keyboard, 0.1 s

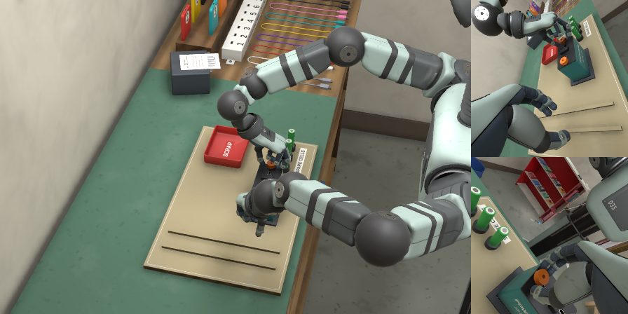R 113 1273 1414, 0 100 0, 99 0 -11, 26, tips 13 19 104, 21 58 105, 5 56 105, -9 36 46. L 65 1237 1175, 0 100 0, 37 0 -93, 34, tips 13 -16 104, 20 -62 105, 5 -62 105, -8 -34 55. Base. Camera 2236, 1 66 75, 100 -2 0

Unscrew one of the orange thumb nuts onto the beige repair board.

R> e11 z2 ring 0 0 1 L> x1
